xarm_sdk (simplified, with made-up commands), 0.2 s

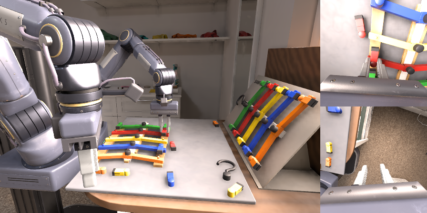R 381 -429 984, 0 0 -100, 34 -94 0, 34. L 468 40 875, 0 1 -100, -100 0 0, 17. Base. Camera 544 -708 1190, -12 95 -27, 99 12 -2
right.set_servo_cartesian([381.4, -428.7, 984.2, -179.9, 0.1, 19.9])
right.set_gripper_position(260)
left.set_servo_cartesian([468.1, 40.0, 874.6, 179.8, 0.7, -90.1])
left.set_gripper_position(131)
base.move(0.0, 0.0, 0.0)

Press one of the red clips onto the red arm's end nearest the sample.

right.set_servo_cartesian([381.3, -428.7, 984.3, -179.9, 0.1, 19.9])
left.set_servo_cartesian([467.9, 41.6, 873.7, 179.8, 0.7, -90.1])
left.set_gripper_position(0)
base.move(0.1, 0.0, 0.0)
